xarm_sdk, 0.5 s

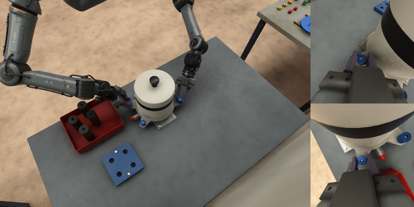R 425 -152 68, 20 45 -87, 92 -40 0, 31. L 580 70 69, 39 -69 -61, -87 -49 0, 31. Base. Camera 913 -359 994, -38 30 -88, 63 78 -1
right.set_servo_cartesian([425.0, -152.0, 68.4, 179.9, -29.3, 66.3])
right.set_gripper_position(284)
left.set_servo_cartesian([580.0, 70.2, 69.5, -179.8, -52.2, -61.0])
left.set_gripper_position(285)
base.move(0.0, 0.0, 0.0)

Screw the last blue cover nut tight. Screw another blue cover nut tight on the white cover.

right.set_servo_cartesian([424.2, -150.9, 68.0, 179.9, -29.4, 66.2])
left.set_servo_cartesian([577.6, 74.4, 69.4, -179.9, -52.2, -45.4])
base.move(0.0, 0.2, 0.0)
